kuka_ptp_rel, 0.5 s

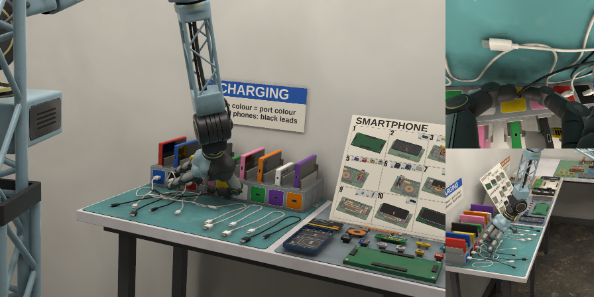R joints 34 60 -1 104 -53 -28 -54, 746 -349 26, 62 1 -78, 18 97 15, 5, tips 0 -17 158, 30 125 157, 0 12 161, -30 125 157. Torso joints 644. Camera -938 -542 495, 97 10 -20, 12 -99 5

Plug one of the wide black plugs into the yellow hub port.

GRIP(0.0)
SET_thumb({thumb_x 0.0, thumb_y -0.3, thumb_z -0.6})
SET_middle({middle_x 0.0, middle_y -7.6, middle_z -1.0})
